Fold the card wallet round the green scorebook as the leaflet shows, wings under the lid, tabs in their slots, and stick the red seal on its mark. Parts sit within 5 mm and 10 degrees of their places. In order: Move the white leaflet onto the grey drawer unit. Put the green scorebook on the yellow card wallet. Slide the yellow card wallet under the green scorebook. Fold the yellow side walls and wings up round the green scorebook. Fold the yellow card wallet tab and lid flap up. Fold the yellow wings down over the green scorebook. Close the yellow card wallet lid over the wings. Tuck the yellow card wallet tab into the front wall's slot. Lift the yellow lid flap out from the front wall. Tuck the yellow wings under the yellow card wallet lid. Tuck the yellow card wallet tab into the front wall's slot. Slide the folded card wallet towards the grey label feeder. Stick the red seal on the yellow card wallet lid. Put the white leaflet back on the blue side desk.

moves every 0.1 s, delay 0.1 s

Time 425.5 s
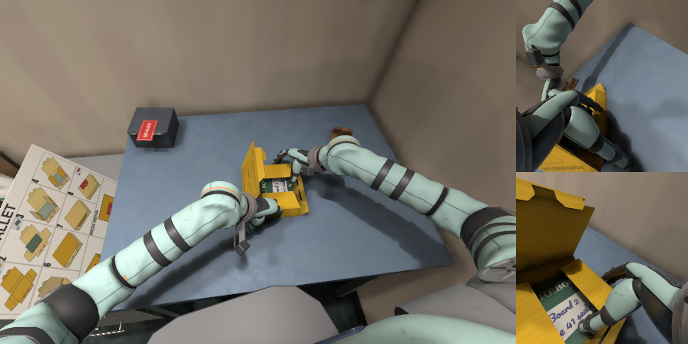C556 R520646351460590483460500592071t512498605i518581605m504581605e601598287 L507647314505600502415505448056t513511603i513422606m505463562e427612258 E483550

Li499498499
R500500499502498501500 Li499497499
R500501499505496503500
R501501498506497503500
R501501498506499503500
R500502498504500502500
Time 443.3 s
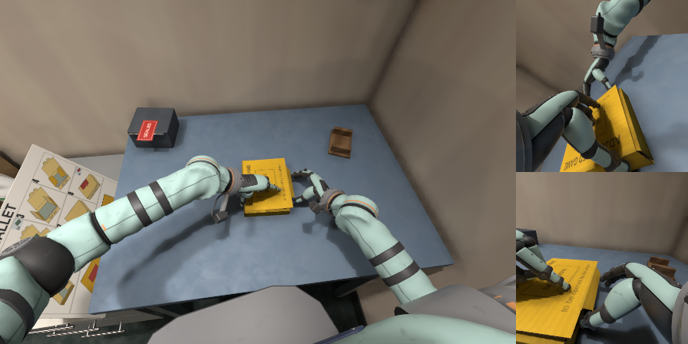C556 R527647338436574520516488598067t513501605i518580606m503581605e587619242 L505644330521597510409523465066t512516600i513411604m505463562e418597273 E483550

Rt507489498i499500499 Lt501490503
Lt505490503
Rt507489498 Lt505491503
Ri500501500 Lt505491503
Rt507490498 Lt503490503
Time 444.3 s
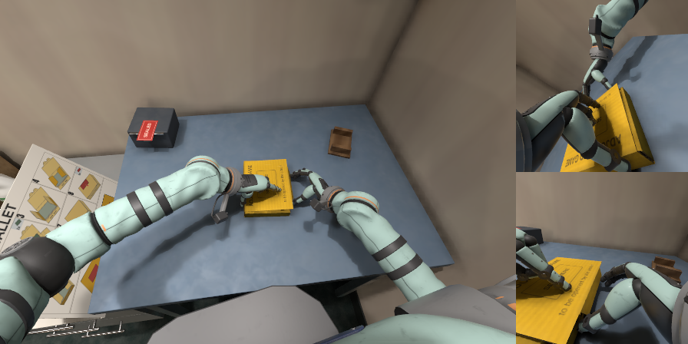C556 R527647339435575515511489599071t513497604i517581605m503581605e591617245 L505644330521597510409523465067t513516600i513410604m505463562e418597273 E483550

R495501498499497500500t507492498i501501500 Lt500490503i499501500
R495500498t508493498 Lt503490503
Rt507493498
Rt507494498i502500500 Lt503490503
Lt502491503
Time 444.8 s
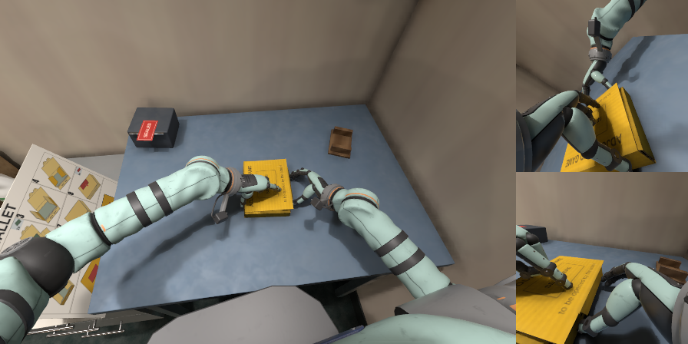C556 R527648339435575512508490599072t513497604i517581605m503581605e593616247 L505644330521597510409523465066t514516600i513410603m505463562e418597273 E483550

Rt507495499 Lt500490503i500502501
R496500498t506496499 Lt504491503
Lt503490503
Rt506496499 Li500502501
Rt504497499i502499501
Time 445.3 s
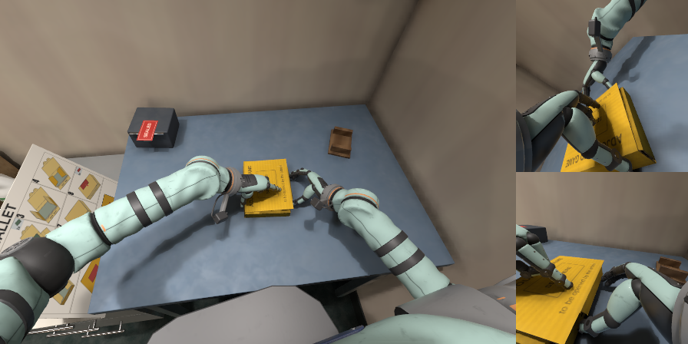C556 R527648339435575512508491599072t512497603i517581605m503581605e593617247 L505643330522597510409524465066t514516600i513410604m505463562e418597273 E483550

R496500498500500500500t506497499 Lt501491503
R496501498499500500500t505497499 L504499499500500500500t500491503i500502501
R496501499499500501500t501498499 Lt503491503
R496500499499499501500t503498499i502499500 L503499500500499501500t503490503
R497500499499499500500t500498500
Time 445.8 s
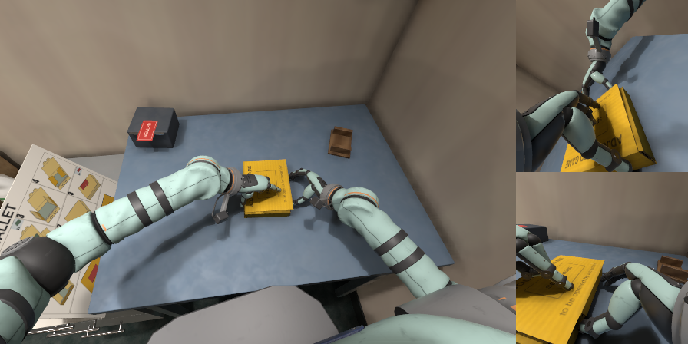C556 R526648339435575510506493600071t511498603i518581606m503581605e593616249 L505644330520597510409522465067t514517599i513411604m505463562e419597273 E483550

R497500499499499500500t505498500 L503499499500500500500t501490503
R496501499499499500500t503498500 L504499499500500500500t498491503
R496501499499499500500t505498500 L504499499500500501500t502491503
R496501499499499500500t504499500
Rt505499500i502498500 Li500503501
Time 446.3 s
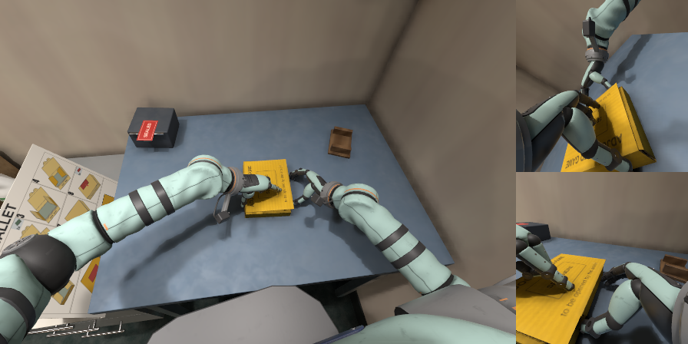C556 R526648339435576506504496600071t511498603i518581605m503581605e595615251 L505644330519598510409521465067t514517599i513411604m505463562e419597274 E483550

Rt502500500 Lt502490503
Rt505501501 Lt501489504
R497500498 Lt499489503
Rt505502501 L503500500499500501500t502490503
R496501499500501500500t506502500 L503500500499500502500
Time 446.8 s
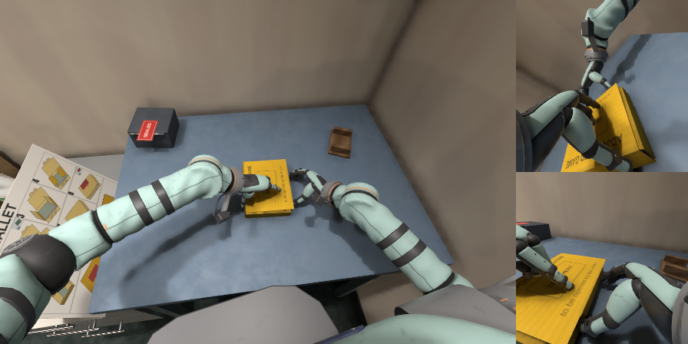C556 R526648339435576505504496600070t512499604i518581605m503581605e595615252 L505644330518598509408520465066t515516600i513411604m505463562e419596274 E483550

R496501499499501500500t505502500 L503501500500500502500t501491503
R496502499499500501500 L503501500500500502500
R496501500499500501500t505502500 L504501499500499503500t499490503
R496501500499500500500t505502501 L504500499500499503500t503490503
R496501499500500500500t504503501 L503500499500500502500t503490503
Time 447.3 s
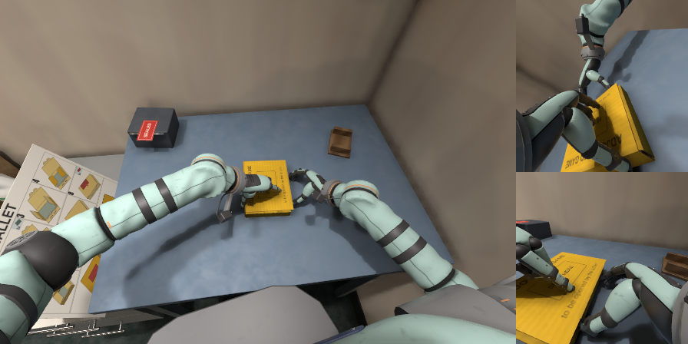C556 R526648339435576502503500600069t512499603i518581605m503581605e596614254 L505644330513599510408516465066t513515600i512410604m505463562e420596275 E483550

R495501499500499500500 L504501499499500502500
R495501499501498500500 Lt502491502i501504501
L504501499499500501500t501491502
R495501499501499500500i502498501 Lt499491502
L504501500500500501500t503492503i501506502
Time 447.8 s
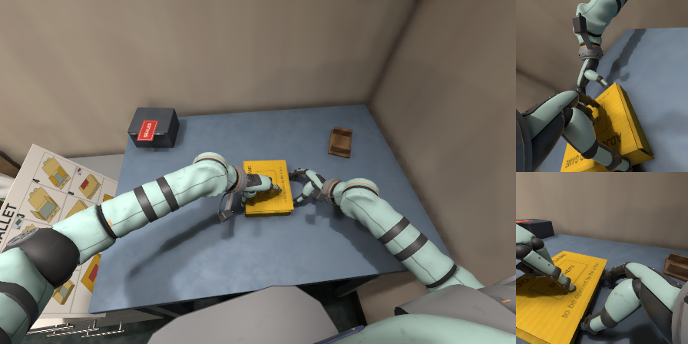C556 R526648339435576500500500600068t512500604i517581605m503581605e597613255 L505644330511599509407514465065t514514600i512409603m505463562e421595276 E483550

Ri503498501 Lt502492503
Rt504502501 Lt502491503i502507502
L503501499t502490503i501508502
R496501499 Lt501489503i502509502
Rt504502501 Lt503489504i502510503
Ri504498500 Lt498489503i501512503
Rt504501501 Lt502490503i501514504
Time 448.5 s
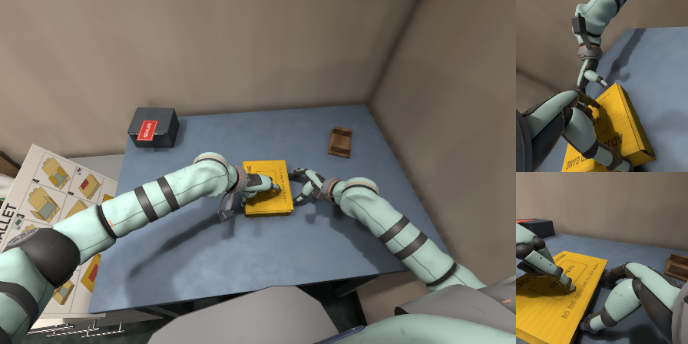C556 R526648339435576499500500600068t512500605i517580605m503581605e597613256 L505644330511599510407514465067t514517599i513411603m505463562e421595276 E483550

Lt501489503i501515504
Lt501489503
Rt504500500i503499500 Lt499489503
Lt502490503
hold
Rt504499500 Lt501490503
Lt500490503i502514503
Lt499490503
Rt504498500 Lt498490503
Ri504500501 Lt502490503
hold
Rt504497500 Lt501490504
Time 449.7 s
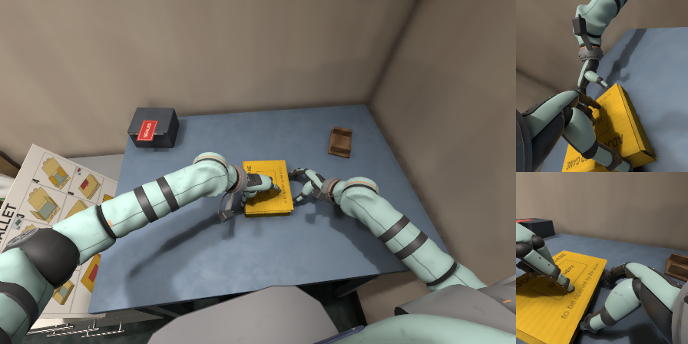C556 R526648339435576499500501600068t512500605i518580606m503581605e597613256 L505644330512599510408515465066t515517599i513413604m505463562e420595275 E483550

hold
Lt498489503
hold
Rt503496499i503501499
Lt502489504
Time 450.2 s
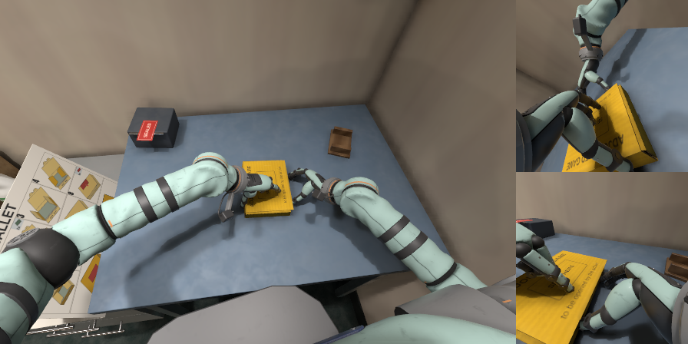C556 R526648339435576499500501600068t513500605i518580606m503581605e597613256 L505644330512599510408515465066t515517599i513413604m505463562e420595275 E483550

hold
Rt504496500 Lt501489503
Rt504496500 Lt498488504
Ri503502500 Lt501488504
Rt504495499i502502500
hold
Lt500488504
Rt504494499 Li501512502
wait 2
Lt499487504
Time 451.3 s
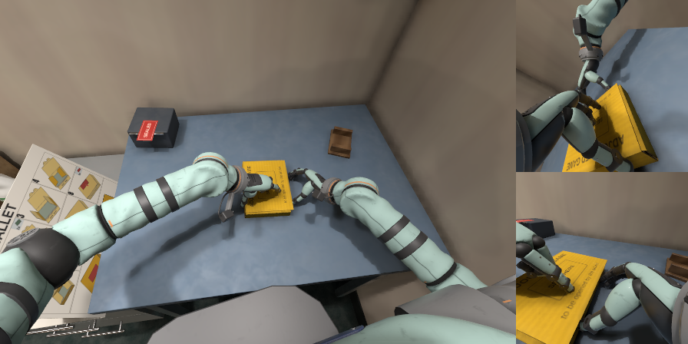C556 R526648339435576499499500600069t512499604i518580605m503581605e597613256 L505644330512599510408515465067t515518599i513413604m505463562e421595275 E483550

Lt502487505
Ri503502500 Lt502487504
Li501513503
Ri503503500
Lt500488504
Lt502489504
Lt501489504
Lt500488504
Lt502487504
hold
Ri502503499
Lt500487504
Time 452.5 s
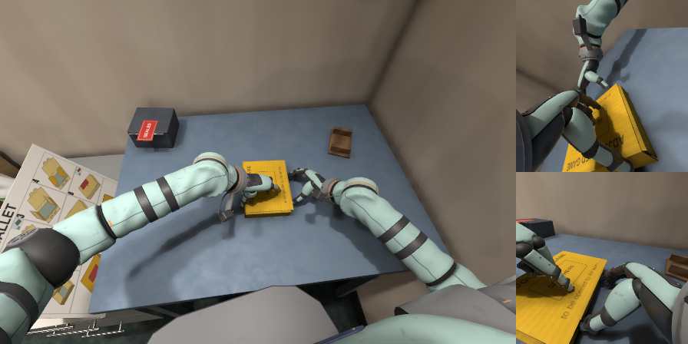C556 R526648339435576499499500600069t512499604i518581605m503581605e597613256 L505644330512599510407515465066t515517599i513413604m505463562e421595275 E483550

hold
Lt498487504
Lt500488504
Lt499488504
Lt503488504
Lt503487504
Lt502487505
Lt501487504
Ri503502500 Li502513503
Lt498487504
Lt502488504
Lt501488504
Lt500487504
R493501501 L499503501t498486504
R487501505 L493503505499500501500t502487504
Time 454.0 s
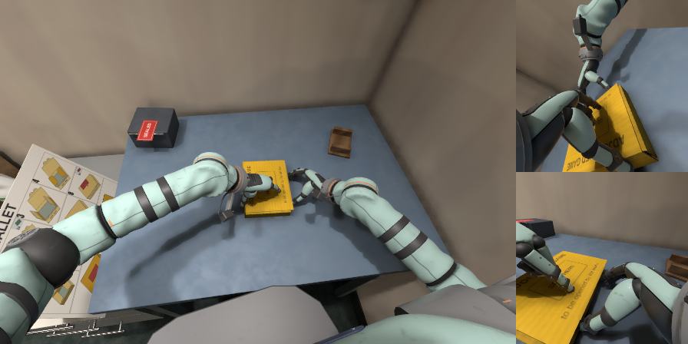C556 R525648339435576500500500600070t512499604i518580606m503581605e597614256 L505644330512599510408515465066t515518599i513414605m505463562e420595275 E483550

R480501511i503503499 L486502512
R473501516t505497500i503504499 L480502517i500513502
R470501518 L477501520499500500500
R469501519i503505499 L476501521t498490503
R470500519t505499500 L476501520i499512502
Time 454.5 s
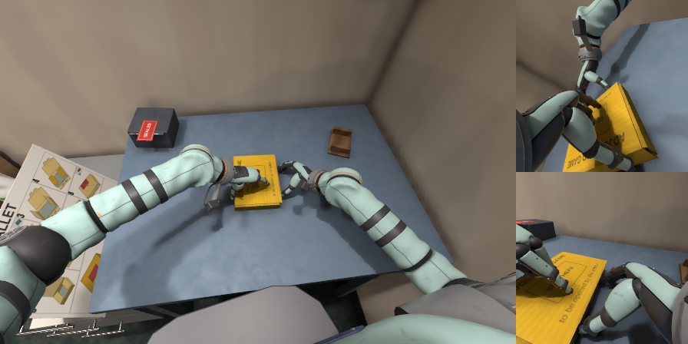C556 R516649347435576499499501600072t512496604i518580605m503581605e587617266 L495644338513599509408516465064t517515600i514414605m505463562e417593276 E483550

R470500518 L476501520500500501500
R472500517t505500500 L478501519t499491502
R475500515t505499501i503504500 L481501516500500500500t502491503
R480500512t504499501 L486501512
R485500508i503503500 L491501508t501491503
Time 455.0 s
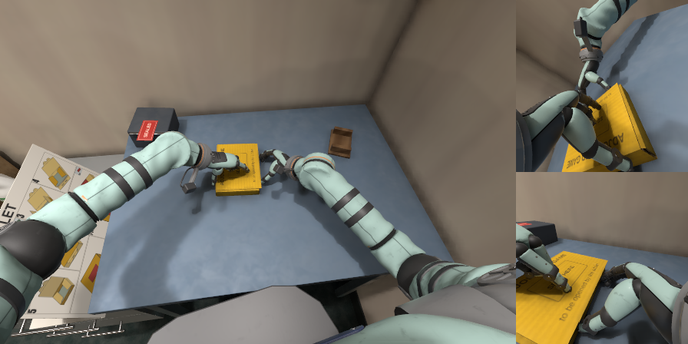C556 R503649357435576499499501600072t513497605i518582605m503581605e576619275 L482644348514599509408517466064t516516600i513416605m505463562e417591277 E483550

R490500504t504500500 L495501505
Lt499489504i500510502
R496500499t504501500i502501499 Lt501489504
L501501500t501489504
L501501500t499488504
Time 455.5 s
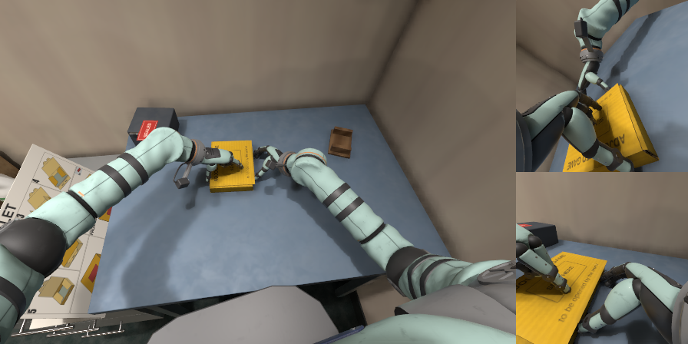C556 R500649359435576499499500600073t513497605i518583605m503581605e574619277 L480644350514598510408517466065t516518599i513417605m505463562e417591277 E483550

Ri502500500 Lt502488504
Rt504502500 Lt501488504
Ri502499501
Lt500489504
hold
Ri502498500 Lt499488504
Lt498488504
Rt504503500i501497500
Rt503503501 Lt502488504
Ri501497501
Ri502497501
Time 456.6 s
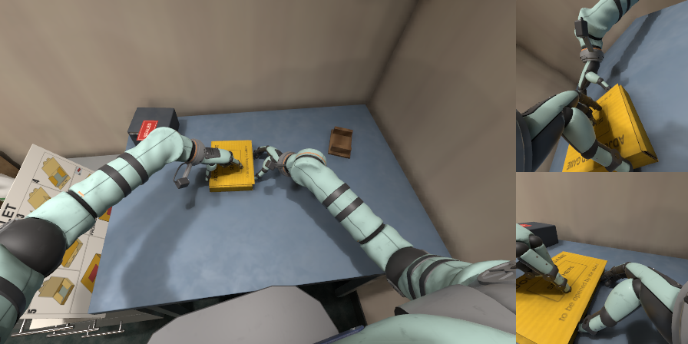C556 R500649359435576500500500600072t513497605i518582605m503581605e574619276 L480644350514599510408517465064t515517599i513417605m505463562e417591277 E483550

Lt501489504
Rt503503500i502496501
Lt502489504
Rt503504500 Lt502489504
Lt501488504
Rt503504501i502496501 Lt502488504
Lt500488504
Ri502495501 Lt499488504
Rt503505501 Lt503488504
Lt502488504
Li501509502
R502499497501503500500 Lt500488504
R510497495501508499500 Lt498488504
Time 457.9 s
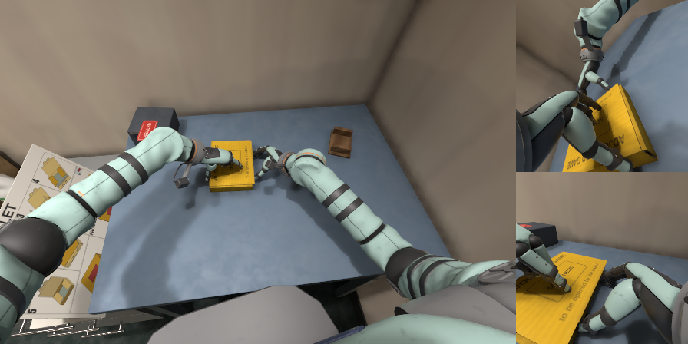C556 R501648358435576501501500600069t513499605i519579606m503581605e574620275 L480644350514599510408517465064t515516599i513416605m505463562e417591277 E483550

R516495487502512499500i501497500 Lt500489504
R518493475502513499500i499502499 Lt499491503
R511494468502513499500t499498500i498504499e490510457 Lt503492502
R499496468501513498500t498497499e487508462
R490497476501512498500t497497499e483505475 Lt502494501
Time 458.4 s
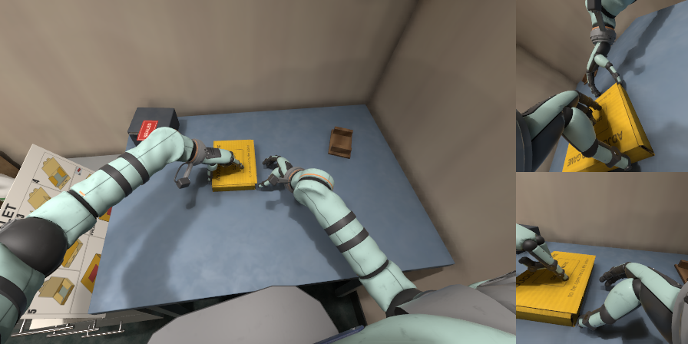C556 R506646347439577518524497597068t515500605i518580605m503581605e569625256 L480644350514599510408517465058t516511601i513417605m505463562e417591278 E483550

R484499487501512498500e478504486 Lt499495501i501509501
R484499494501512498500e478503493 Lt501496501
R489498497501512499500t500499500e482502497 Lt500497501
R495498499501509499500e488501499
Lt500496501i500509502
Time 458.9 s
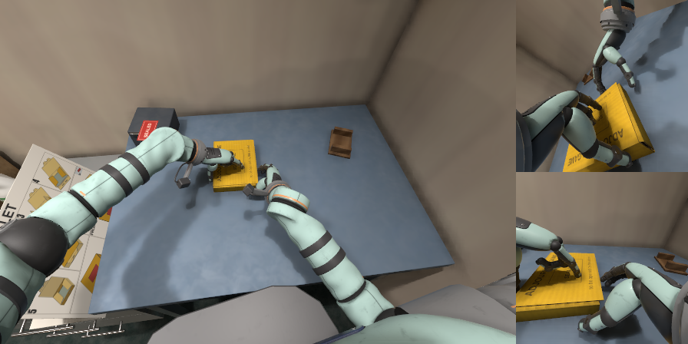C556 R500646344447579531544494590070t513498604i518581605m503581605e560626251 L481644350514599510408517465058t516511601i514417605m505463562e418591277 E483550

R500499499
Li500509502
Lt499496501
Lt497496501
Lt500496501
R500499500
hold
Lt499496501
Lt498496501
Lt497496501
Lt502496501
Lt502496501i500508501
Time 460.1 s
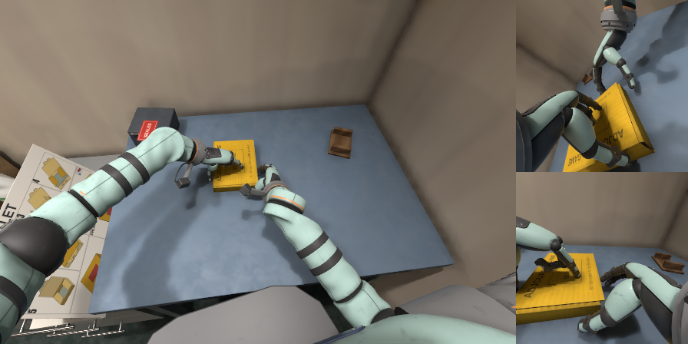C556 R500646344447579531544494589071t513498604i518581605m503581605e559626251 L480644350514599509408517465057t515510602i513417605m505463562e418591278 E483550

hold
Lt500497501
hold
hold
Lt498496501i500509502
Lt502496501
hold
Lt501496501
Lt501496501i500508501
Lt500496501
Li500507501
Lt499496501
Lt498496501
Lt501496501
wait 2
Lt498496501
Lt502497501i501508501
Lt502497501
Lt501496501
R501499501 Lt498496501
R503499505e506500508 Lt501496501i500509502
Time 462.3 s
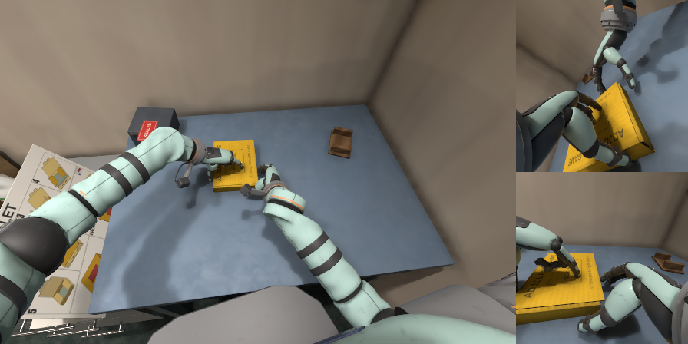C556 R500646344447579531544494589071t513498604i518581605m503581605e559626251 L480644350514599509408516465057t515510602i513417605m505463562e418591278 E483550

R504499509e509499513 Lt500496501
R504500508e508499513 Lt498496501
R502499505e507498510 Lt501497500
R500499503e506498509
R500498502e505498508 Lt498497500
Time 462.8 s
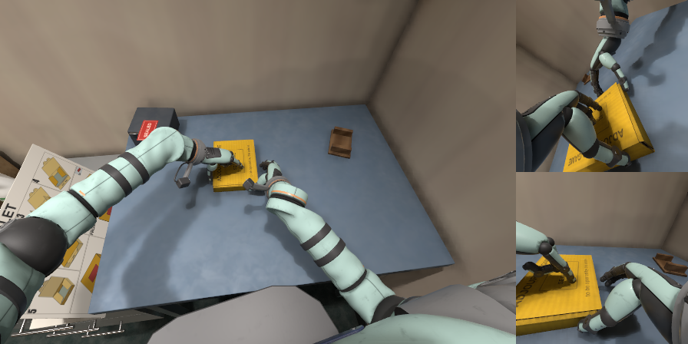C556 R502646348447579532544494589071t512497604i518581605m503581605e563626257 L480644350514599510408517465056t516510602i513418606m505463562e418591278 E483550

Re503500505 Lt501497501i500508501
R500499501
Rt501502501 Lt501497501
Rt501503501 Lt500496501
Rt501504501
Lt502497501
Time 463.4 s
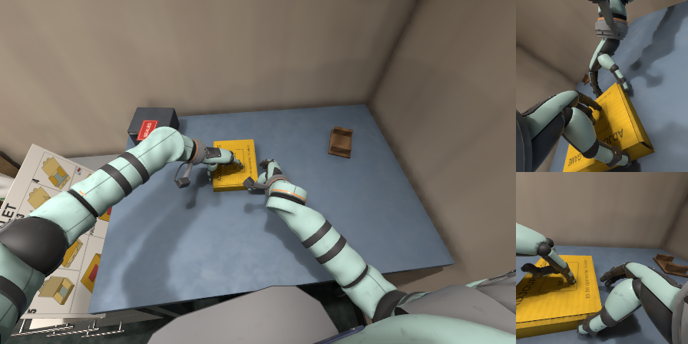C556 R502646348447579531544494590072t512496604i518581605m503581605e564625259 L480644350514599510408516465056t515510602i513418605m505463562e418591278 E483550

Rt501504501 Lt501497501i501508502
Rt501505501 Lt500497501
hold
Rt502505500 Lt502497500i501508501
Lt501497500
Rt502505500 Lt502497500i501507501
Lt500497500
hold
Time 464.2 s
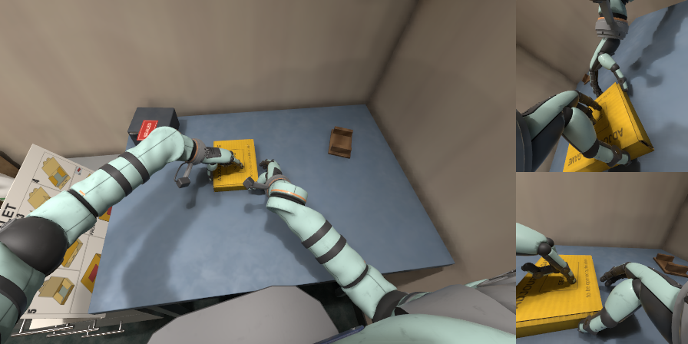C556 R502646348447579531544494590070t512498604i518581605m503581605e564625258 L480644350514599510408517465056t516509602i513417605m505463562e418591278 E483550

Rt502504501 Lt501498501
Li501508502
Rt503504501 Lt500498501i501509502
Lt501497501
Li501508501
Rt503504501 Lt500497500
Lt502498500i501507501
Lt501498500
hold
Lt499497501i501508502
Lt501498501
hold
Rt503504501 Lt500497500i501508501
Lt502497500i501507501
Lt501498500
Lt500498500
Lt501498500
Lt499497500
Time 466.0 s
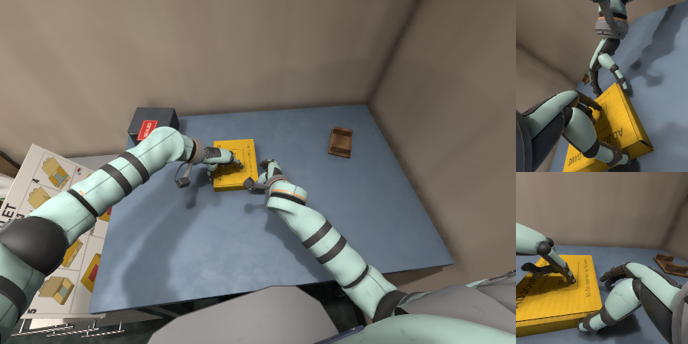C556 R502646348447579531544494590070t513498605i518581605m503581605e564625259 L480644350514599510408517465056t516509602i513418606m505463562e417591278 E483550

Lt502498501
R499498501e501499504 Lt501498500
R499498502e504498507 Lt501498501
R500498502e505498508
R500498502e505498508 Lt500497501
hold
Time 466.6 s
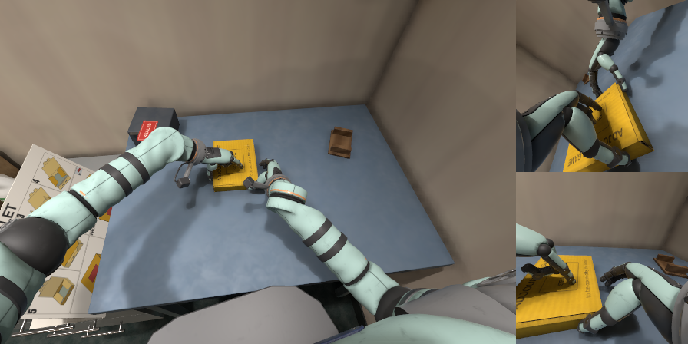C556 R502646348447579531544494590071t512497605i518581605m503581605e567625261 L480644350514599510408517465056t515509602i512418605m505463562e418591278 E483550

Rt504505501 Lt502498500i502507501
Lt501498500
Lt502498500
Rt505506500 Li502508502
Lt501498501
Lt500498501
Lt498497501
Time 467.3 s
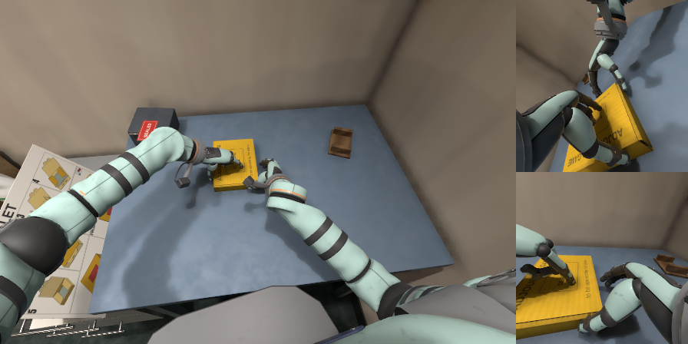C556 R502646349447579531544494590071t512498604i518581605m503581605e567624262 L480644350514599510408517465055t515509602i513418606m505463562e418591278 E483550

Rt505506501 Lt502497500i503508501
Lt499497500
Lt502498500
Lt501498501
Lt500498501
Lt502498501
Rt506505502
Li501508502
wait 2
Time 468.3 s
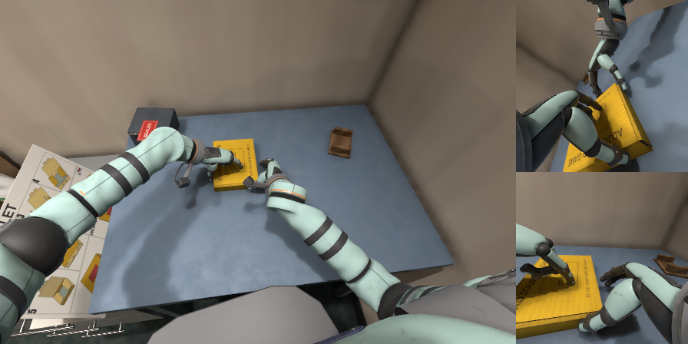C556 R502646349447579531544494590071t512498605i518581605m503581605e567624262 L480644350514599510408517465055t515508603i514419606m505463562e417591278 E483550

L500502498499500500500t502498500i501507501
R499498501
Rt505506500 Li501506501
L501501499500500501500
hold
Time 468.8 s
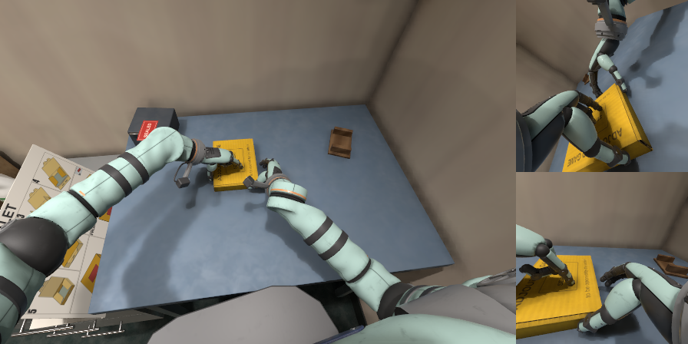C556 R502646349447579531544494590070t513498605i518581605m503581605e567624262 L480644350515598509408517465055t515508603i513418606m505463562e418591278 E483550

hold
Lt501498500
Rt506504501 Lt502498500
Lt501498500
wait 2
Rt506503500 Lt500498501i502505501
Lt502498501
Lt502498501
Lt501498500
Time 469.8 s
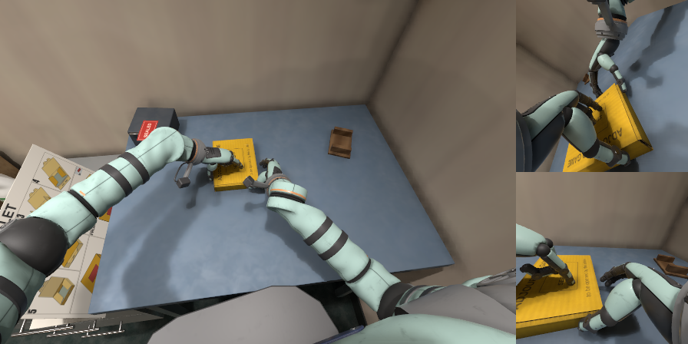C556 R502646349447579531544494590070t513499604i518581605m503581605e567624262 L480644350514598510408517465055t515508603i513419606m505463562e418591277 E483550

R500498498 Lt502498500
R500498494t505503501 Lt501498500
R503497490 L499497497
R509496488 L495489497t502498500
R518494490500499500500t497498500 L491481498t500496501i500507501
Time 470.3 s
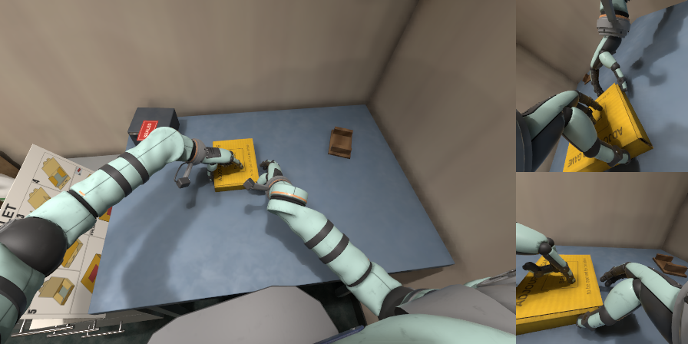C556 R503646346447579531544494589067t518501605i518581605m503581605e569625258 L480643349514599509408517465052t516507603i514421606m505463562e416590277 E483550

R528494493499497499500t496497499e529494497 L489475498t498500502i499496500
R535494497498495497500t496497499e536490502 L486474498t497500502i498494499
R538494498497495497500e538487503 L482477499i498493499
R537494498497495497500 L478480500500499500500t498497501i499499500
R537495498497495497500t499500500 L475483499501497499500t499487502i500508501m500500499
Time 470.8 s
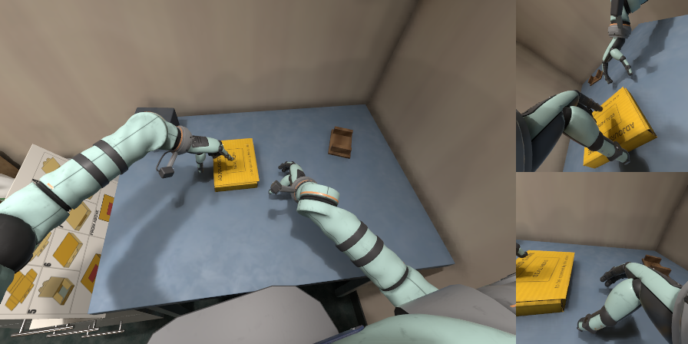C556 R520643343448582525538496593070t513498604i518581605m503581605e587619257 L471631349514599510408516465053t514506605i513418606m505463562e406584276 E483550

R535495498497494497500 L474485499502493498500t499497499i500501499m499500500
R530495498497494497500 L473487499503489497500t499499498i500499498m500500501
R523496499498495497500 L472488499504486496500t500502495m500500501
R515496500498495497500e520483509 L472489499505486496500t500498493
R509497500498496498500 L472491500505485496500t500497494i500502494
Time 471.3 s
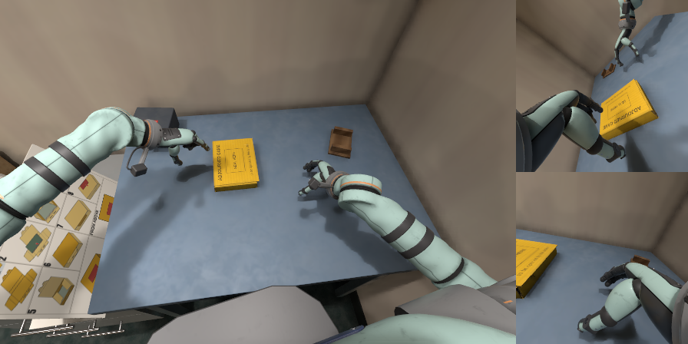C556 R536641342450585516528499596070t513498604i518581605m503581605e603608259 L457624350516597518417523449045t513500603i513421605m505463563e393584267 E483550

R504498499499498499500 L472493501505485496500t500496494i500504494
L472493502505486496500t500495493i500504492
L472495503505486496500t500495494i500503494
L472497504504485496500t500495495i500504494
L472499505504485496500t500496498i500504495
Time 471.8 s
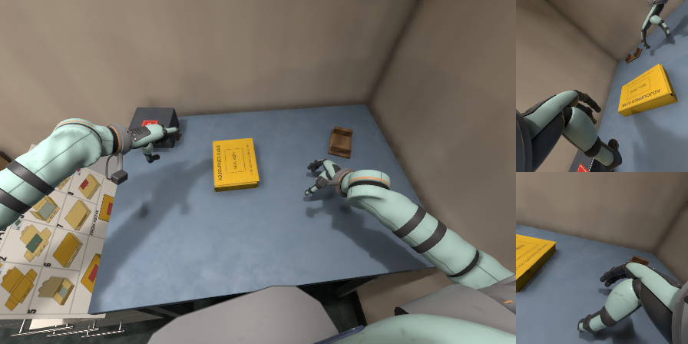C556 R538641342451586513525500597070t513498604i518581605m503581605e605607259 L441621352516594531436534431035t513492592i513427596m505463563e386585257 E483550

L472501506505485497500t500495499i500504497
L473504507505485497500i500504498
L476507509505485496500t500494499i500504499
L478511512505485497500i500505500
L481514514505485497500i501505500
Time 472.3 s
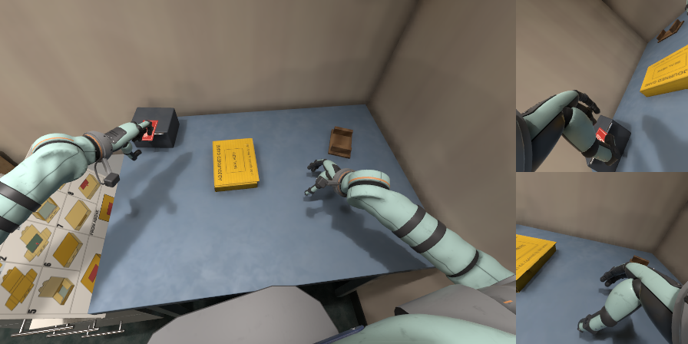C556 R538641342451586513525500597070t513498604i518581605m503581605e605607260 L426623357513589543461544419024t513485591i513434591m505463563e387593251 E483550

R500499500 L485517515506485497500i501505500
L490518514506485497500t501499500i501505500
L494517512505484497500t501500500i500505500
L498514510505484497500t500504500i500505500
L500510507505485497500i500505500
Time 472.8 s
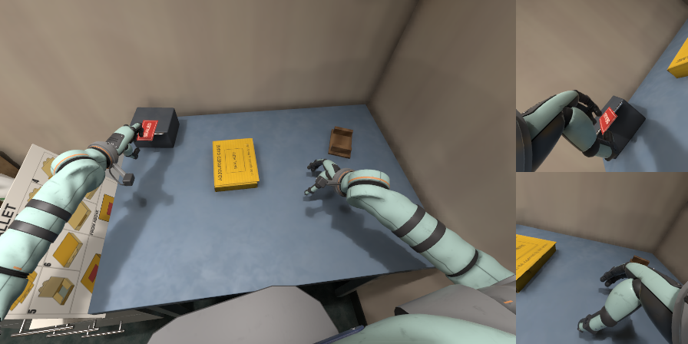C556 R538641342451586513525500597070t513498604i518581605m503581605e605607260 L420633365505584553488554416018t514483590i514442591m505463563e404608250 E483550

L501507503504487497500t500495499i501504498m500500499
Lt500500501i500501500
Lt501495500i500501500
R499498499 Lt501496500i500500501
Lm500500501
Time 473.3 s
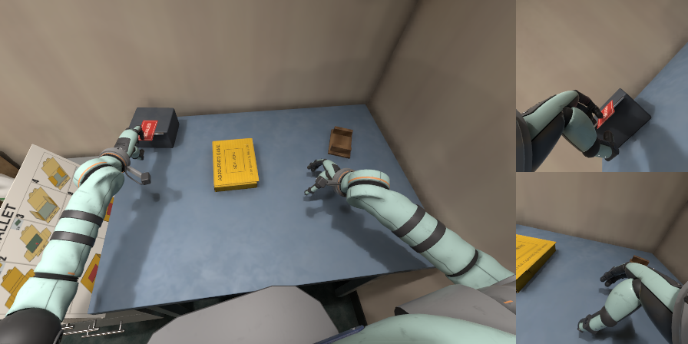C556 R538641342451586513525500597070t513498604i518581605m503581605e605607260 L420635367500582557501557418015t514482591i515445591m505463562e414613250 E483550

Lt500495500
Lt500497499i501504499
R500498498 Lt501491497i502510496m500500498
Lt500499500i499500500m500500499
R499498499 Li499496501m500500501
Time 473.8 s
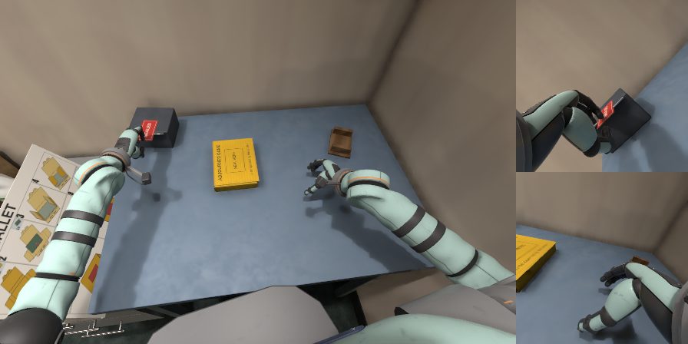C556 R538641342451586513525500597070t513498604i518581605m503581605e605607259 L420635367500582557501557418003t515473589i516451589m505464562e414613250 E483550

Lm500500501
Lt500501501
L500499500500499500500
L500500508500496501500
L501500517501494501500
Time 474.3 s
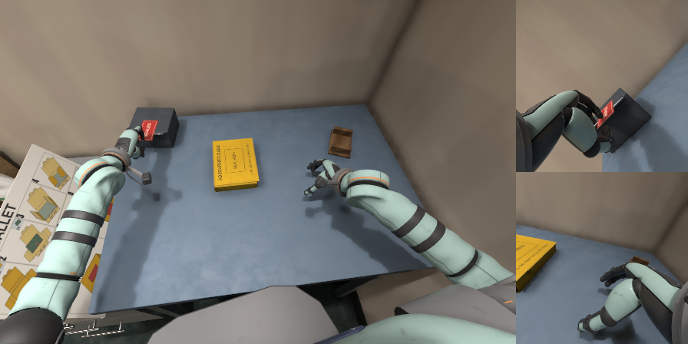C556 R538641342451586513525500597070t513498604i518581605m503581605e605607260 L420636368499582557502557418008t515475591i515446591m505464562e417613251 E483550

L501499519
L501498516500498500500
L500492508
L499485501
L499487498
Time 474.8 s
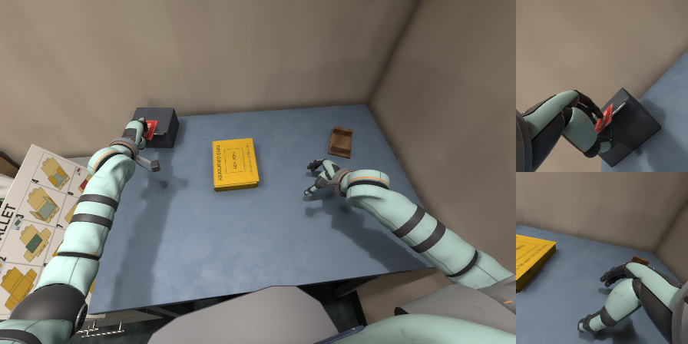C556 R538641342451586513525500597070t513498604i518581605m503581605e605607259 L420634375496582557506557418008t515475591i515446591m505464562e421611258 E483550

hold
hold
Lt500498500i500502501
Lt500498499i500501500
L499498498t500499500i500501500
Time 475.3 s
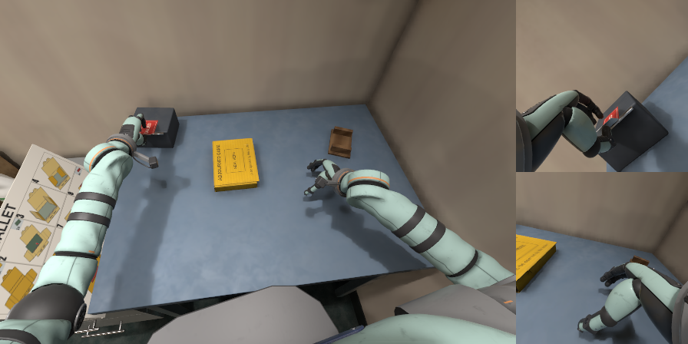C556 R538641342451586513525500597070t513498604i518581605m503581605e605607259 L420632375496582557506558418007t515475591i515446592m505464562e421611258 E483550

Lt500499499i500502499
Lt500497499i500504499m500500498
Lt500500501i500501500m500499500
Lt500501500m500500501
Lt500499499i500502499m499500500
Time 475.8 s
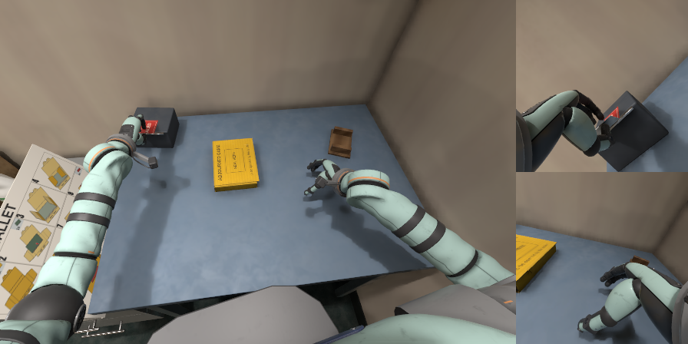C556 R538641342451586513525500597070t513498604i518581605m503581605e605607260 L420632375496582557506558419004t515473590i515449591m505463562e421611258 E483550

Lt500500501i500500501m500500501
Lt500499500i500502500m500500499
Lt500500501i500501501m500500501
Lt500499499i500502499
Lt500496498i500503498m500500499
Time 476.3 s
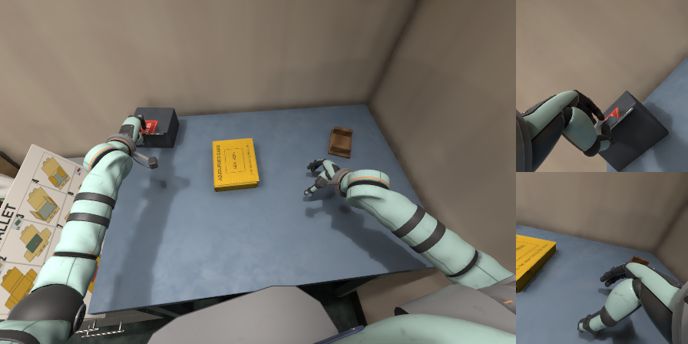C556 R538641342451586513525500597070t513498604i518581605m503581605e605607260 L420632375496582557506558419003t515473590i515450592m505464562e421611258 E483550

Lt500497500i500502500m500499500
Lt500499500i500502500
Lt500498499i500503499m500500498
Lt500501500i500500501m500500501
Lt500499500i500502500m500501500
